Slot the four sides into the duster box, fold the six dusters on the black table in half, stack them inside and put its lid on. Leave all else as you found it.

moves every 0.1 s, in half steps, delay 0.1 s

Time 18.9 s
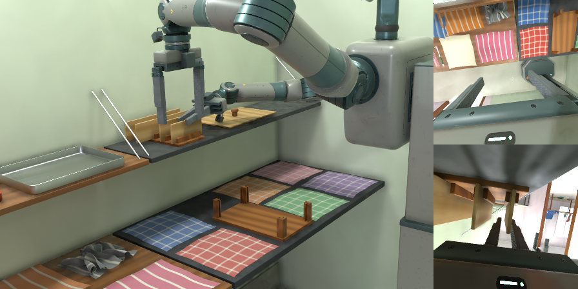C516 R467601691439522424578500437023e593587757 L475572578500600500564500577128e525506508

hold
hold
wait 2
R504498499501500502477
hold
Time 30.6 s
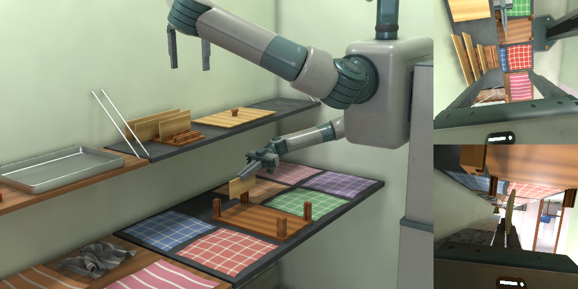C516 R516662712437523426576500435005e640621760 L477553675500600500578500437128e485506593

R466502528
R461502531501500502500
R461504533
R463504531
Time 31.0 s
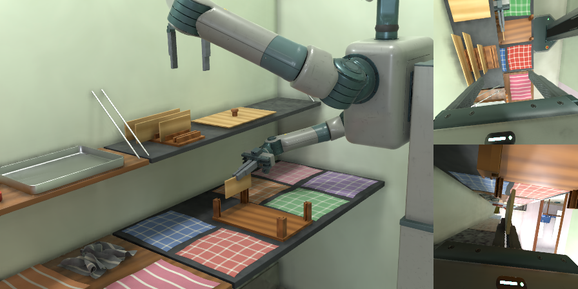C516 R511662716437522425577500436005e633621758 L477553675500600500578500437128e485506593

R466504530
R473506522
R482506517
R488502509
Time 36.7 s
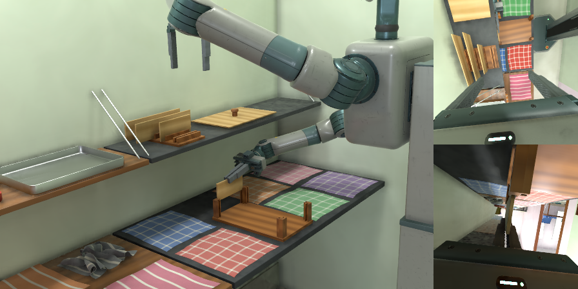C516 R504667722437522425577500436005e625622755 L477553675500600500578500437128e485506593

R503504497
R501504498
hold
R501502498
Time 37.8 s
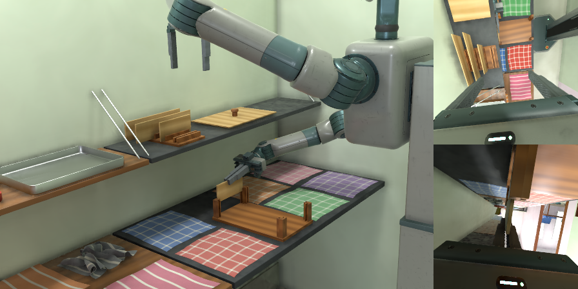C516 R504669722437522425577500436005e624623754 L477553675500600500578500437128e485506593

R501512498
R501512498
R501512498
R503512497
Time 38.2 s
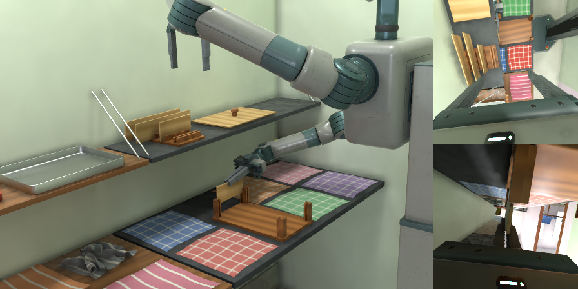C516 R504671722437522425577500436005e624624753 L477553675500600500578500437128e485506593

R503512497
R503512497
R502512499
R502514499
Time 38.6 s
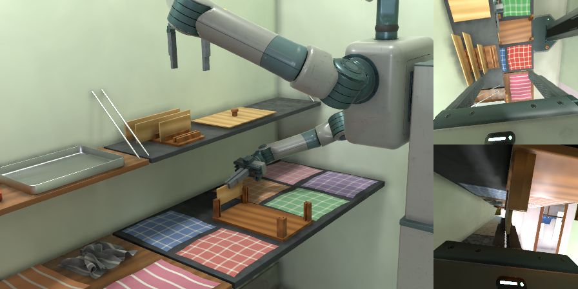C516 R504673722437522425577500436005e623624751 L477553675500600500578500437128e485506593

R502514499
R501512498
R501512498
R501512498
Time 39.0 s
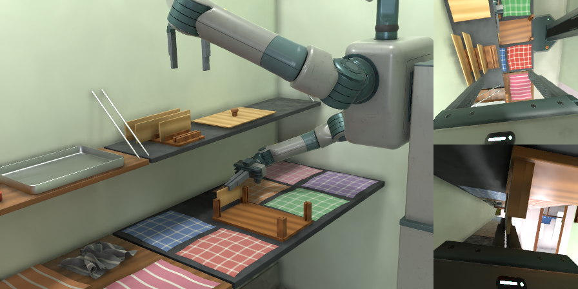C516 R504675722437522425577500436005e622625750 L477553675500600500578500437128e485505593

R502512499
R502512499500498500500
R502512499
R502512499
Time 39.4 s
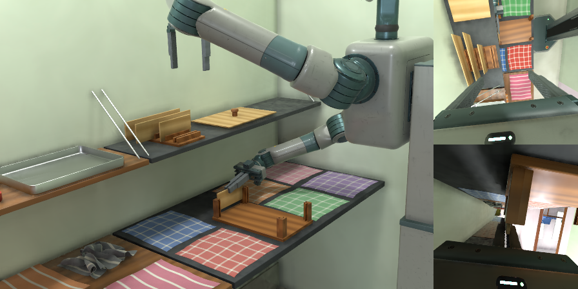C516 R504678722437522425577500436005e620626749 L477553675500600500578500437128e485506593

R502512499
R501512498
R501512498
R502512499
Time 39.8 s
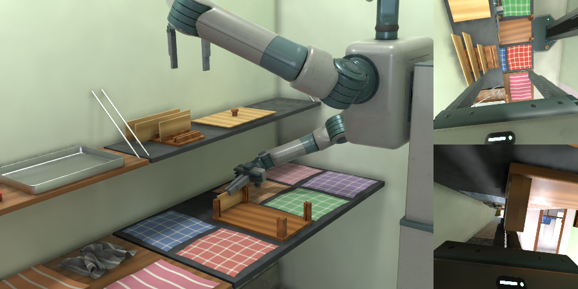C516 R504680722437522425577500436005e619626747 L477553675500600500578500437128e485506593

R504512499
R504512499
R504512499
R501510498
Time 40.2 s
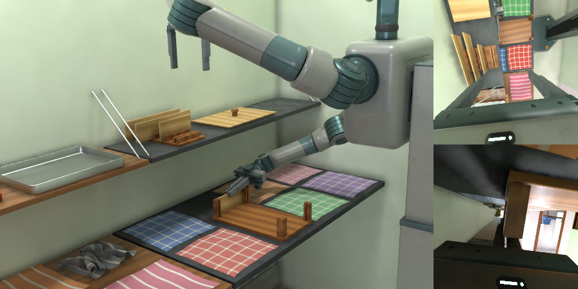C516 R505682722437522425577500436005e618627746 L477553675500600500578500437128e485506593

hold
R502498499
hold
hold
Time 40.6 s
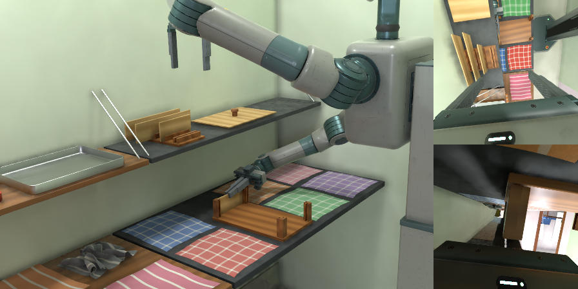C516 R505682722437522425577500436005e617627746 L477553675500600500578500437128e485506593

hold
hold
hold
hold
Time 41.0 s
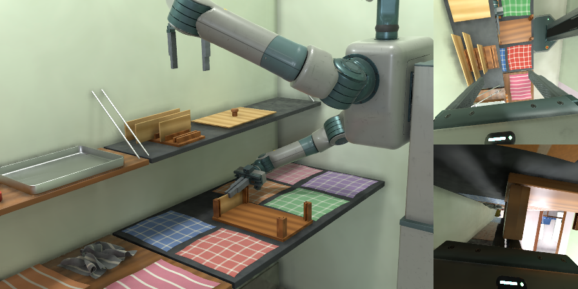C516 R505682722437522425577500436005e618627746 L477553675500600500578500437128e485506593

hold
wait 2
R502498499500498500513
R502498499500500500500
hold
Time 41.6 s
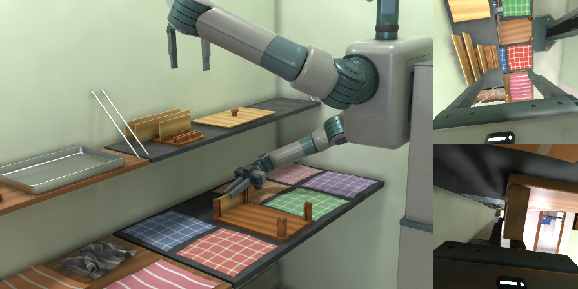C516 R504682722438522425577500436018e617627746 L477553675500600500578500437128e485506593

R503496497
hold
hold
hold
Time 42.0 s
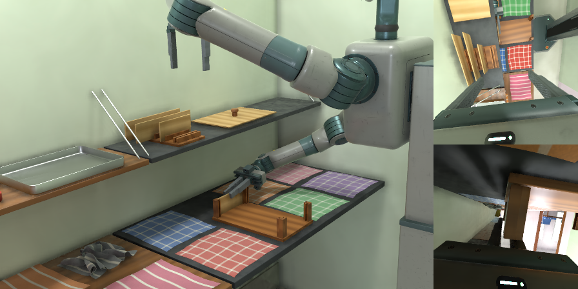C516 R505682722437522425577500436018e618627746 L477553675500600500578500437128e485505592

hold
R501482498
R503466497500500500503
R515450494
R531446492500500500503
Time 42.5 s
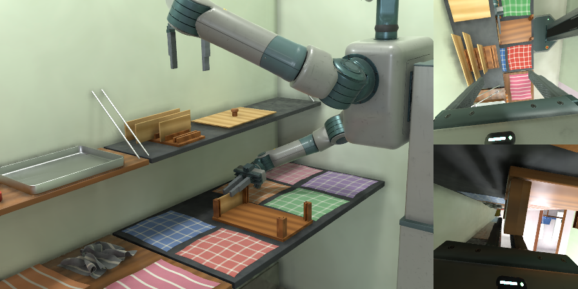C516 R505679722437522425577500436021e620626749 L477553675501600500578500437128e485505593

R554454484
R571466477500500500504
R580476475
R576480476
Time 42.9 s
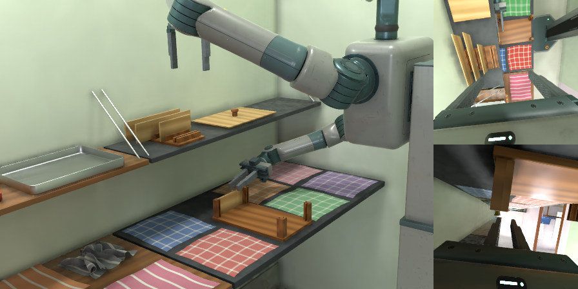C516 R514673719437523426576500435028e634626755 L477553675501600500578500437128e485506593

R565486479
R549488483
hold
hold
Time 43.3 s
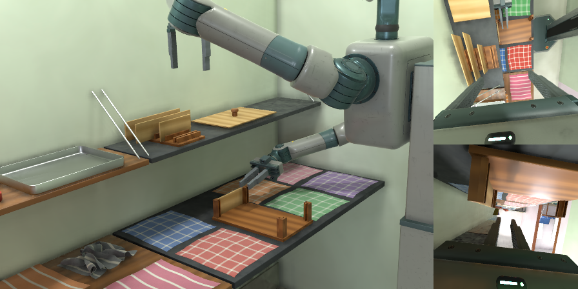C516 R522671717437523426576500435028e644626757 L477553675500600500578500437128e485506593

R507496496
hold
hold
hold
R511498503507496502504 L498508507500500500493
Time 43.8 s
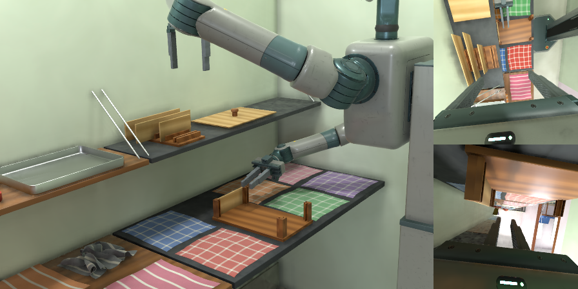C516 R523671716437523425577500436028e645626757 L477553675500600500578500437128e485506593

R522496507515494502507 L492518517500500500481
R537492515528490503500 L485534531
R549490520536488503504 L480546542500500500487
R556488525542486503500 L475554548
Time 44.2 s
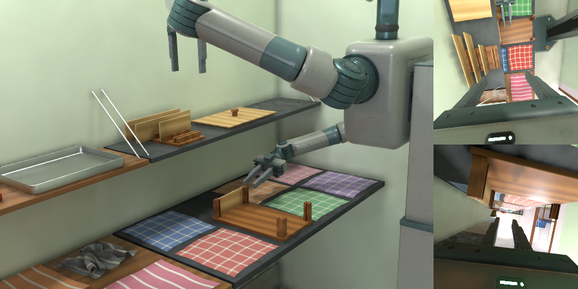C516 R527670718440530426579508439039e648622761 L475557679501600500578499437096e484508596

R560488525545484505504 L474556550501500502487
R562486525545484505500e536432550 L474558550
R562486525545484505503 L474558550501500502488
R561486527544484503500 L474558550e500528556
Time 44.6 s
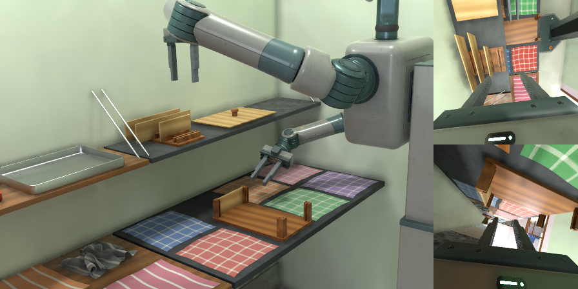C516 R536669722445546430583524450046e655611769 L470566687500600500578500437071e483513604

R559486528544482503503 L475556548500500500491
R557488528544480503500 L476552543
R553490529542478501500 L479548537502500501495
R549492530539474500500 L481542530
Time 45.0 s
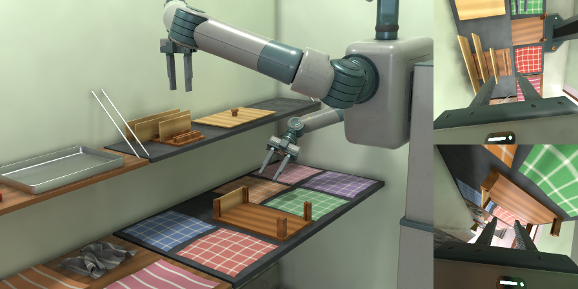C516 R545667727450561438587536465049e660601775 L466575695501600499578499437057e483517612

R544494532537472499500 L485536522
R538494534534470497500 L490528515
R536498534534468495503 L492524510500500500495
R534498536533466493500 L494522508
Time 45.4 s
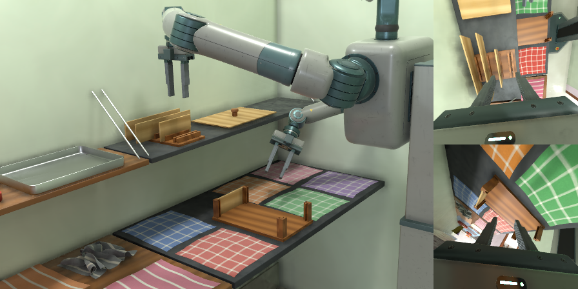C516 R551667733460572444591540486052e661595777 L464580698500600500578500437052e483520615

R532498537533464493500 L495520505
R531498537533464493500 L495520503
R531498537533464493500 L495520503501500502495
R531498537533464493500 L495520503
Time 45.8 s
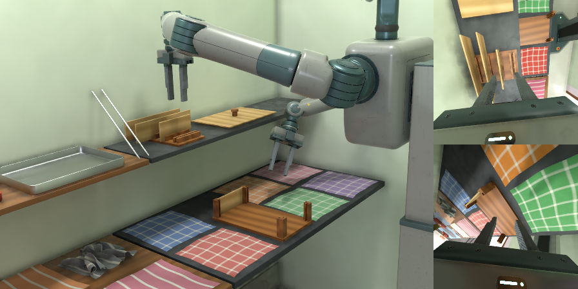C516 R556667739472583451592537511052e658590779 L463584700500600500578500437047e483522616

R531498537533464491500 L495520503500500500497
R531498539533466491500 L495520503
R529496540531466494500 L495520503
R532498541531466494500 L495520503e503508512
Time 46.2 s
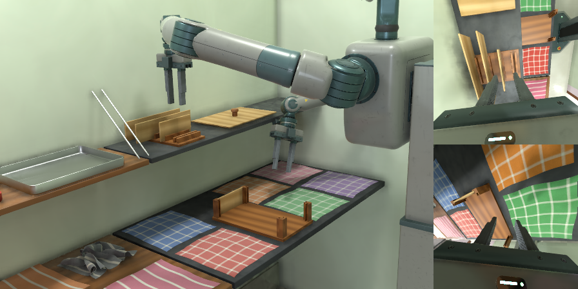C516 R561667745483591462589530534052e654586781 L462587701500600500578499437044e482524617

R532496541533466493503 L497518505501500502495e503508512
R530496542533464493500 L497518505
R529496540533464493500 L497518505
R528494542533464493500 L495520503
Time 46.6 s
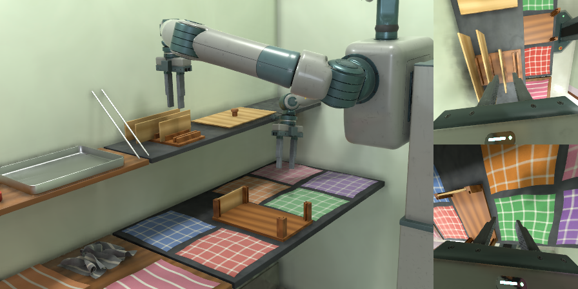C516 R565666752492597477581520555055e653582782 L461590702500600500578500437039e482525618

R528496542533466493500e481474505 L495520503502500499496
R525494541531468494500 L497518503
R524494535528470495500 L497516503
R520494528522476496500 L499512502500500500500
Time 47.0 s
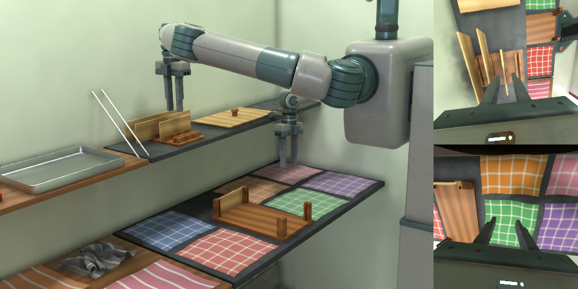C516 R569666758498600492571507571055e651578783 L460594703500600500578500437035e482527619

R516496521517482495500 L498510501
L500506500
R505498505506494498500
hold
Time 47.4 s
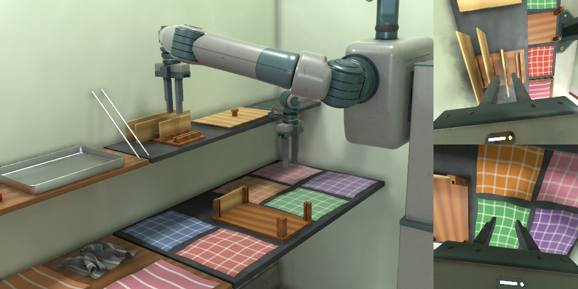C516 R571666761500600499565501576055e651577783 L460595703500600500578500437035e482528620

R502496499
hold
hold
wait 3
L499498496
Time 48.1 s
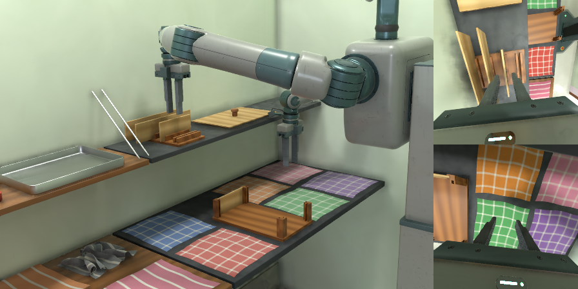C516 R571666762500600500564500577055e651577783 L460595703500600500578500437035e482528620

hold
hold
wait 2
L503506497500500500497
L503516497500500500493
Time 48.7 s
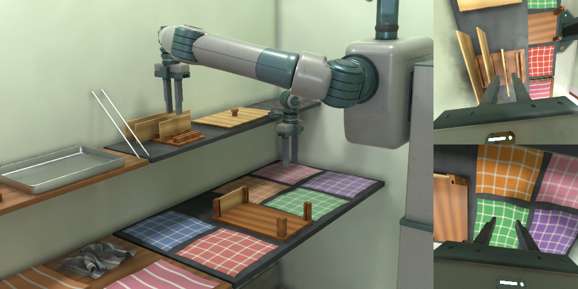C516 R571666762500600500564500577055e651577783 L460595703500600500578500437032e482528620

L503528497
L501538496500500500495
L501544496
L501546496
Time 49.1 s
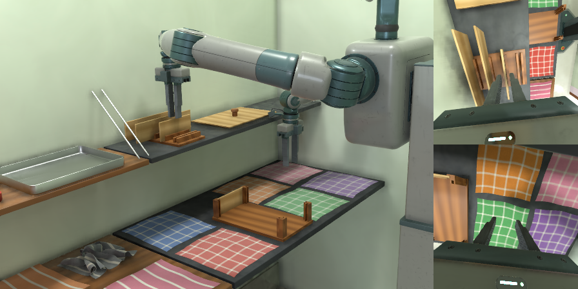C516 R571666762500600500564500577055e651577783 L460601703500600500578500437023e481531620

L501538498e500518506
L501526498
R501498498 L501514498
hold
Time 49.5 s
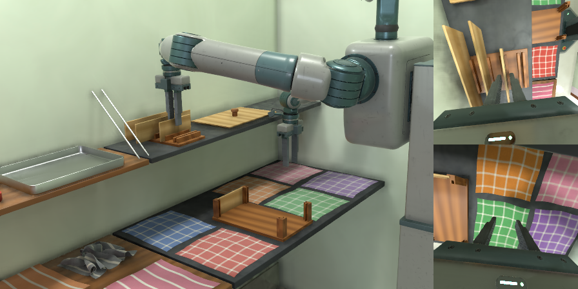C516 R571666762500600500564500577055e651577783 L460606703500600500578500437023e481533620

hold
hold
hold
L501498498500498500477
hold
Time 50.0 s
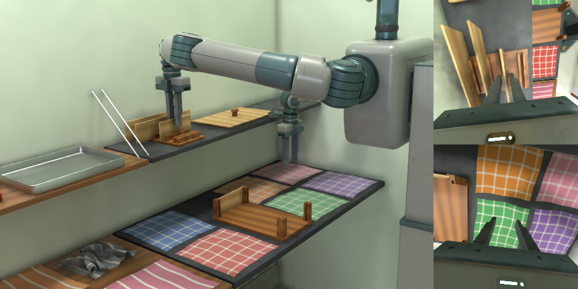C516 R571666761500600500564500577055e651577783 L460606703500600500578500437021e481533620

hold
hold
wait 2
L503490497
L503482497
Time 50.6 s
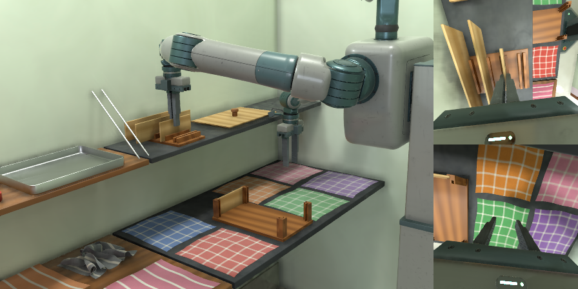C516 R571666761500600500564500577055e651577783 L460606703500600500578500438005e481533620

L503474497
L501470498500500500500
L501468496
L503466497
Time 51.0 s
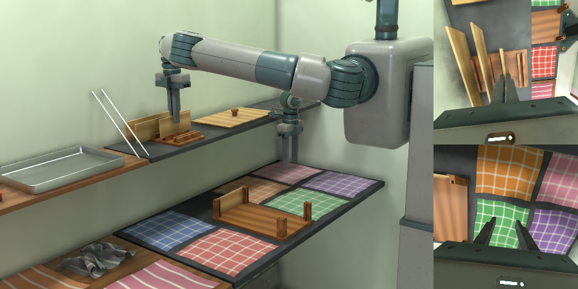C516 R571666761500600500564500577055e651577783 L460602703500600500578500438005e481531620

L503456495
L511448493
L537452482
L572464469500502500500e497470464
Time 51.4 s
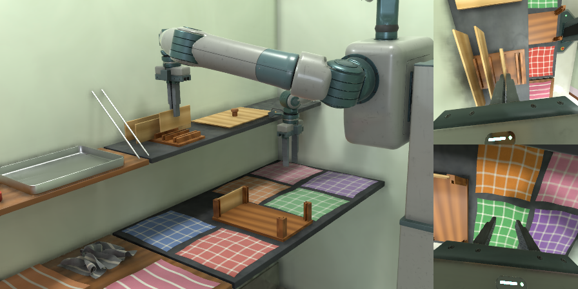C516 R571666762500600500564500577055e651577783 L461596702500600500578500438005e482528619

L604482454e493472448
L620494446499504498500e492476444
L630502443e493482448
L632510443499504498500e493490456
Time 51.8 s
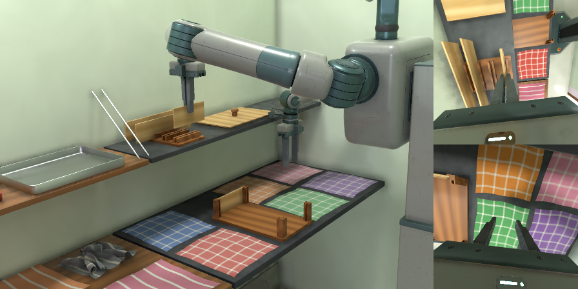C516 R571666761500600500564500577055e651577783 L478594696499600500577501437005e480523610

L630516445e495492466
L629526448e496496478
L626534452e497502490
L623546457499502496500e499508502
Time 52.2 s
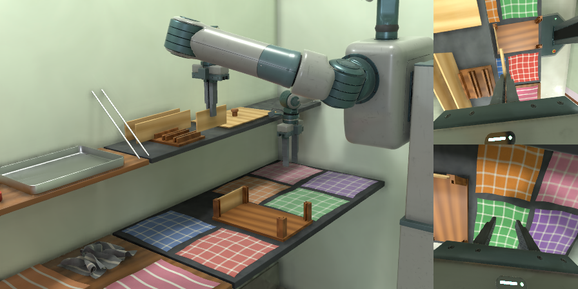C516 R571666761500600500564500577055e651577783 L498597688499600500576501436005e480522605

L618558463
L614570470
L611580475
L608588478
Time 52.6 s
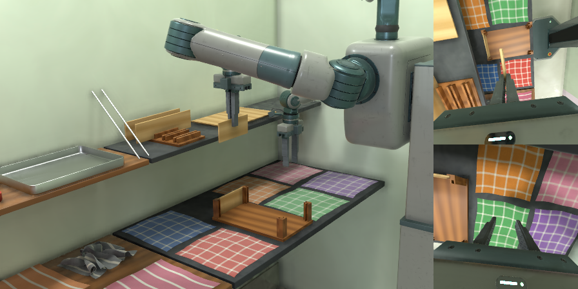C516 R571666761500600500564500577055e651577783 L515607684500600500576500435005e480524608

L605594481
L603598481e507546566
L603600481
L603600481
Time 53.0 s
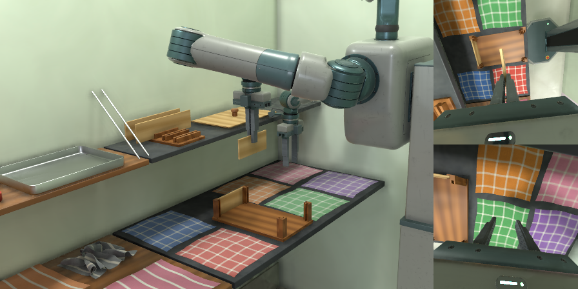C516 R571666762500600500564500577055e651577783 L531623681500600500576500435005e481531618

L603598483
L601598484
L603598483
L601600484
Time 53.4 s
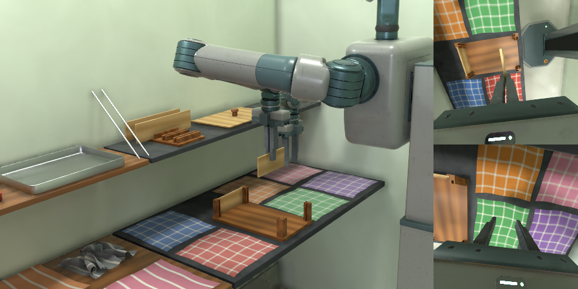C516 R571666762500600500564500577055e651577783 L547638679500600500576500435005e484542631

L595602483
Re496502499 L585606484e538596573
L565608487
L545606490
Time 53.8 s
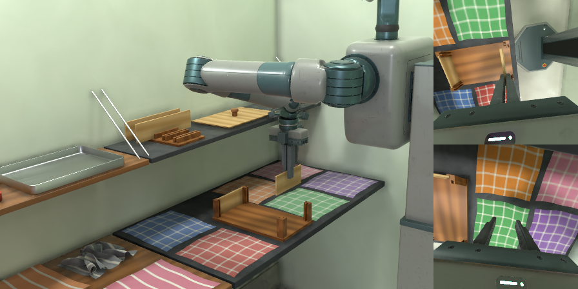C516 R571666762500600500564500577055e651577783 L560655677500600500576500435005e490556643

L529590490
L517570493
L509542496
hold
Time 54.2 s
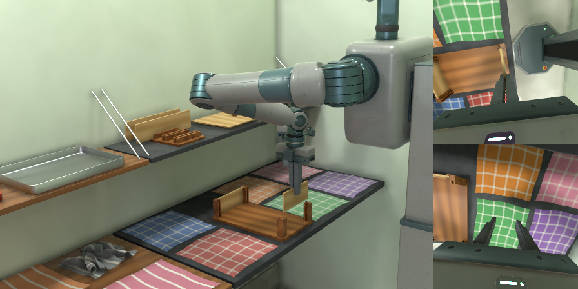C516 R571666762500600500564500577055e651577783 L564667677500600500576499435005e492567646

hold
L501502496
hold
hold
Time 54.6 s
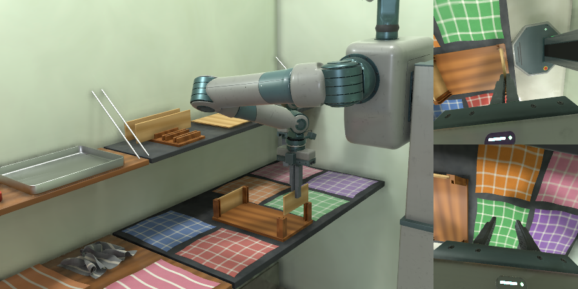C516 R571666762500600500564500577055e651577783 L564669677500600500576500435005e492568646

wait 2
L499500498
L499504498
L499506498
L501508498
L501506498
